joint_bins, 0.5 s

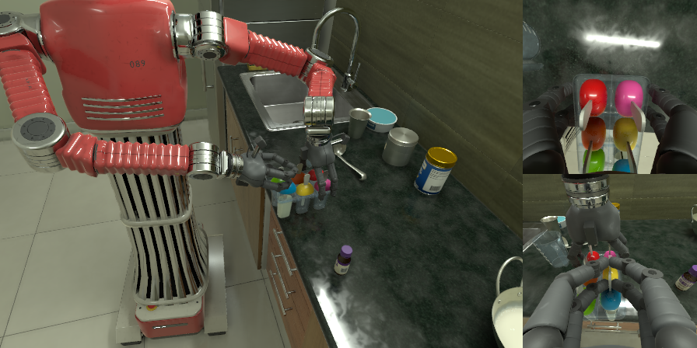R joints 72 -18 -98 71 106 -18 55, 316 431 1032, -18 91 -38, 98 19 -1, 0, tips 18 -7 146, 18 6 146, -18 8 146, -18 -8 147. L joints -38 64 37 125 -117 100 28, 271 530 959, -3 14 -99, 98 20 0, 97, tips 18 58 148, 18 -55 147, -18 -55 147, -18 58 147. Torso joints 519. Camera 957 257 1591, -75 12 -65, 13 99 3

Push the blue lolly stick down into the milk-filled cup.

121 129 129 125 128 127 120 0 128 128 128 128 128 128 128 128 128 128 128 128 128 128 128 128 128 128 128 167 128 128 128 128 128 128 128 128 128 128 128 128 128
